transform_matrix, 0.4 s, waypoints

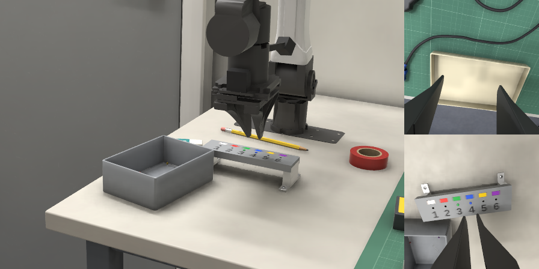R 309 -276 78, -1 2 -100, -6 100 2, 15. L 396 295 124, -1 0 -100, 1 100 0, 75. Camera 1211 55 413, -85 -40 -34, -43 90 3
right matrix: -0.998 -0.064 -0.007 0.309 -0.064 0.998 0.024 -0.276 0.005 0.025 -1.000 0.078; gripper: 0.015
left matrix: -1.000 0.014 -0.012 0.396 0.014 1.000 -0.001 0.295 0.012 -0.001 -1.000 0.124; gripper: 0.075

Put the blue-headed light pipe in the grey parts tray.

right matrix: -0.997 -0.074 0.004 0.301 -0.074 0.997 0.008 -0.275 -0.004 0.007 -1.000 0.058
